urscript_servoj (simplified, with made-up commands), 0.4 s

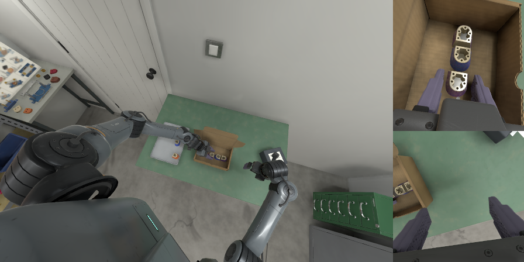R joints 16 -6 -5 76 -51 -89 -142, 497 -95 185, 4 8 -100, 33 -94 -7, 94. L joints 26 34 -75 64 -17 2 32, 431 145 27, 31 -55 -78, -87 -49 0, 46. Torso joints 697. Base. Camera 199 43 986, 26 29 -92, 73 -68 0
right: servoj([0.2811, -0.0999, -0.0822, 1.3269, -0.8860, -1.5615, -2.4828])
right: rq_move(0)
left: servoj([0.4467, 0.5922, -1.3120, 1.1252, -0.2941, 0.0293, 0.5556])
left: rq_move(129)
set_torso([0.697])
set_base([0.000, 0.000, 0.0000])

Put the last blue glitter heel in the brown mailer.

right: servoj([0.2817, -0.1000, -0.0838, 1.3257, -0.8850, -1.5604, -2.4822])
left: servoj([0.4465, 0.6223, -1.3033, 1.1848, -0.3052, 0.0013, 0.5678])
left: rq_move(118)
set_base([0.000, 0.000, -0.0001])
